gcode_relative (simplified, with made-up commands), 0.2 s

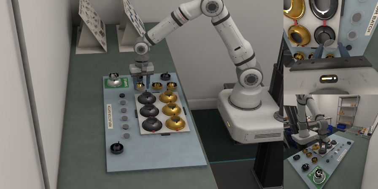R 564 -98 93, 0 0 -100, 100 10 0, 51. Base. Camera 772 1612 1166, -10 -83 -54, -99 12 0

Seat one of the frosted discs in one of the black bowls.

G91 G1 X-17.2 Y8.9 Z-10.7 A0.1 B0.1 C-4.2 S48.7
